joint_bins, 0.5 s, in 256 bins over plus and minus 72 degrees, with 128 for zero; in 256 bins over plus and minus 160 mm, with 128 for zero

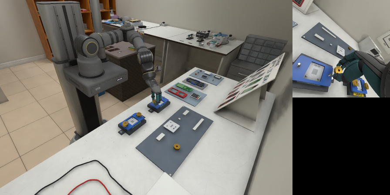R joints -88 82 -86 122 94 46 -14, 480 88 863, 0 0 -100, 92 -39 0, 18, tips 13 23 104, 20 53 105, 5 53 106. Torso joints 533. Base. Camera 830 -397 1315, -52 62 -59, 74 67 4

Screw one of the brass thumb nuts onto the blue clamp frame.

125 129 129 129 128 127 130 9 128 128 128 128 128 128 128 128 128 128 128 128 128
